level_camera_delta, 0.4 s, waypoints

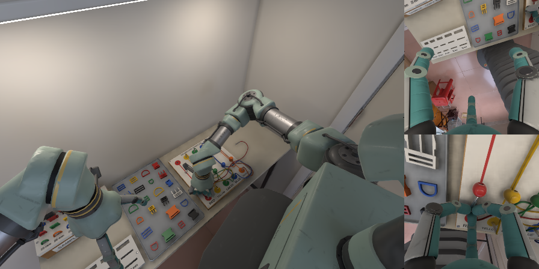R -2 753 366, 0 100 0, 93 0 36, 3, tips 0 -10 133, 7 6 133, -8 5 133. L -207 467 135, 0 100 0, 62 0 78, 142, tips 0 82 147, 71 -41 147, -71 -41 147. Base. Camera 1537, 0 73 69, 100 1 0

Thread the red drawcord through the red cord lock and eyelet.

R500501501500499500497t500503498i496496497m503497498 L500500500500500500500 B500500500
